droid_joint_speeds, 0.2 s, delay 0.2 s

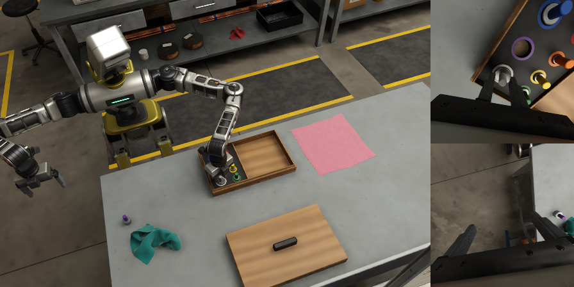R joints 112 70 -92 107 -77 105 -142, 390 -340 212, 0 0 -100, 0 100 0, 110. L joints 79 57 -81 93 -96 90 -122, 473 309 56, 0 0 -100, -38 93 0, 28. Torso joints 362. Base. Camera 1214 143 1238, -61 13 -78, 30 95 -8

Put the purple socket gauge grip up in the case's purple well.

[0.00, 0.00, 0.00, 0.00, 0.00, 0.00, 0.00, 0.00, 0.21, -0.23, 0.11, 0.04, 0.12, 0.29, 0.27, 0.74, 0.000, 0.000, 0.000, 0.00]
